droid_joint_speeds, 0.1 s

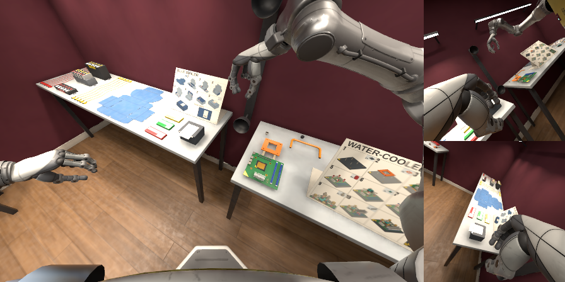R joints 79 62 -46 129 83 -80 46, 556 -99 1233, 0 0 -100, 76 64 0, 30, tips 15 28 134, 25 74 135, 7 73 135, -11 44 71. L joints -33 64 39 126 129 -60 -52, 379 415 1038, 24 -45 -86, -49 71 -51, 29, tips 15 -28 134, 26 -73 135, 7 -74 135, -11 -44 71. Torso joints 759. Base. Camera 133 1 1457, 68 -1 -73, -1 -100 0

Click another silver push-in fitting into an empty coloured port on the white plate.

[-0.13, 0.09, 0.02, 0.08, -0.04, 0.06, -0.04, 0.72, 0.000, 0.000, 0.000, 0.000, 0.000, 0.000, 0.000, 0.000, 0.000, 0.000, 0.000, 0.000, 0.00, 0.00, 0.00, 0.01, 0.00, 0.00, 0.01, 0.72, 0.000, 0.000, 0.000, 0.000, 0.000, 0.000, 0.000, 0.000, 0.000, 0.000, 0.000, 0.000, -0.001, 0.000, 0.000, 0.00]
